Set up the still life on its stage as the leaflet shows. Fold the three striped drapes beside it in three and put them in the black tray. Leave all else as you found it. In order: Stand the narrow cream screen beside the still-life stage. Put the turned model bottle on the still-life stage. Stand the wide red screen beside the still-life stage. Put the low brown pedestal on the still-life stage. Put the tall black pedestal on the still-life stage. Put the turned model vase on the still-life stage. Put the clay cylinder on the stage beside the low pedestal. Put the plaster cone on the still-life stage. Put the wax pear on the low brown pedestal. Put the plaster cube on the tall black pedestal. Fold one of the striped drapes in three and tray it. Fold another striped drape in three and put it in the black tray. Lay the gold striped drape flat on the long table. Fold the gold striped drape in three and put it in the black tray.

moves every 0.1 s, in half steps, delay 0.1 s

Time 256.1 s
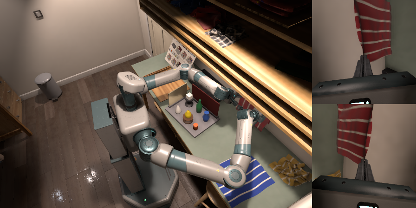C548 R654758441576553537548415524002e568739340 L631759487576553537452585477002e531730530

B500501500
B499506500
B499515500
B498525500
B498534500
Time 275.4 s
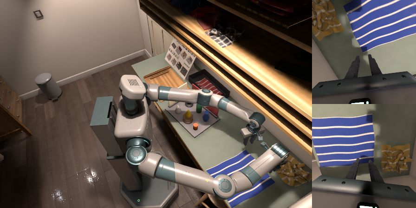C548 R635802366506600501597494522036e553737329 L624802416506600501403507478038e557742473

R479558460497476505504 L443556454499478506500
R479560460497478505500 L441556453499478506500
R480560461497478505500 L440558455497478505504
R480564466499480506500 L444560457497480505500
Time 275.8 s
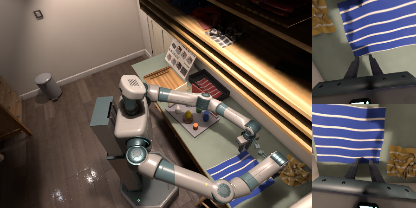C548 R632812359503600501594497535040e552742325 L616811408503600501406503466042e556749471

R483566470500484504500 L450564463497482505500
R487562479498488503500 L460564469498486503500
R489556482 L470560476498490503500
R493542492 L478548486
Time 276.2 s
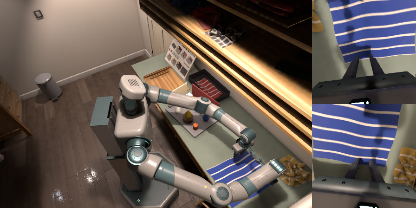C548 R630822355500600500590500543040e550748323 L608821402501600500410501457042e554756469

R493530496500498500500 L487536495
R496516500
L497508501
R497500501 L497502501
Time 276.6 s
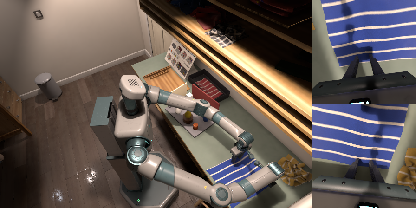C548 R629827354500600500590500544040e549751324 L607827401500600500410500456042e552760467

hold
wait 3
R497502501 L497500501
R497506501 L497504501
R497512501 L497508501
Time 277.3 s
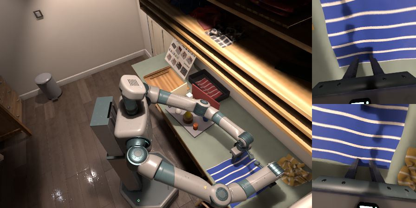C548 R629828353500600500590500544040e549751324 L607828401500600500410500456042e552761467

R496514503 L498510503
R498514503 L498510503
R498516503 L498510503
R498518503 L499512502
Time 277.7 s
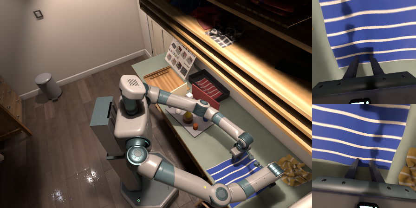C548 R629829353500600500590500544040e549752324 L606829401500600500410500456042e552761467

R496514503 L499514502
hold
R496512503 L499510502
hold
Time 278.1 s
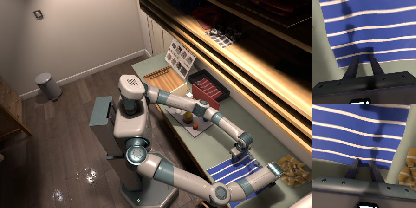C548 R629829353500600500590500544040e550752325 L606829401500600500410500456042e552761466

R498512503500500500497 L498508503500500500494
hold
R498510503
R496510503
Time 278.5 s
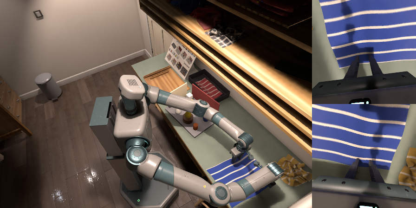C548 R629829353500600500590500544038e550752325 L606829401500600500410500456036e552761466

R496510503502500501494 L498506503500500500497
hold
R496510503502500501497 L499508502500500500495
hold
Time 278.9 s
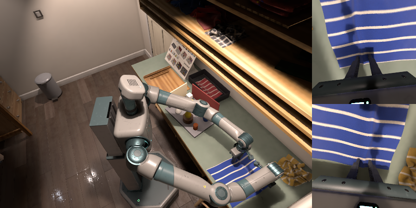C548 R629829353500600500590500544030e550752325 L606829401500600500410500456029e552761466

R496508503500500500495 L499508502500500500496
hold
R496510503500500500495 L496506503500500500495
hold
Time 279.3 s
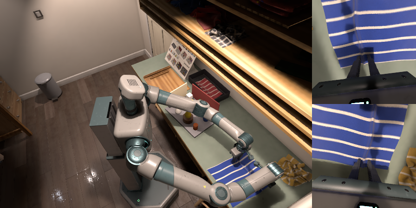C548 R629829353500600500590500544025e550752325 L607829401500600500410500456026e552761466

R497510501500500500496 L496508503500500500496
hold
R497510501502500501496 L498508503500500500496
hold
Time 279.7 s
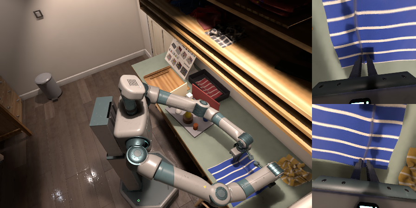C548 R629829353500600500590500544018e549752325 L606829400500600500410500456018e552761466

R498510503500500500495 L498508503500500500496
R498510503500500500500
R498510503500500500497 L498508503500500500497
hold
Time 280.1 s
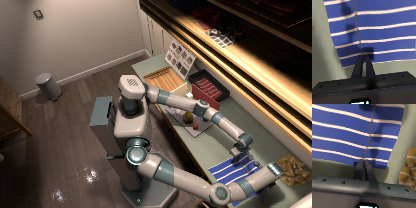C548 R629829353500600500590500544010e550752325 L606829400500600500410500456011e552761466

R496512503500500500497 L499508502500500500497
R496510503
hold
hold
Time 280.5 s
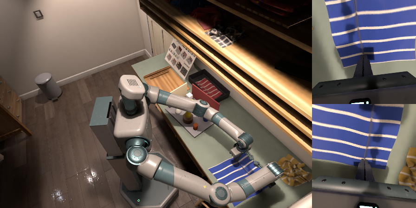C548 R629829353500600500590500544002e549752325 L606829401500600500410500456002e552761466

hold
hold
hold
hold
hold
hold
hold
hold
hold
hold
hold
hold
R498512503
hold
R498510503
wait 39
R498504503 L498502503
R500496504503500499500 L500496504501500498500
R501482507504500497500 L502482508502500497500
R503466511504502493500 L507466513502502492500
